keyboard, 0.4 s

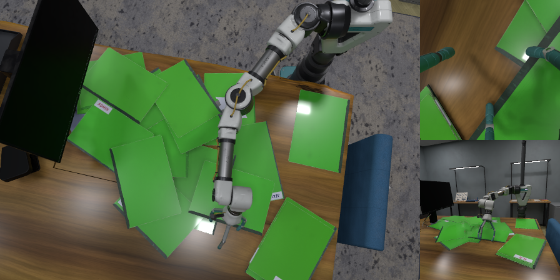R 65 1382 -51, -18 88 -44, 24 47 85, 125, tips 0 -69 200, 61 35 199, -60 34 199. Base. Camera 1418, 1 97 25, 100 -1 0

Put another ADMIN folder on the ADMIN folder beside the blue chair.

> d7 w50
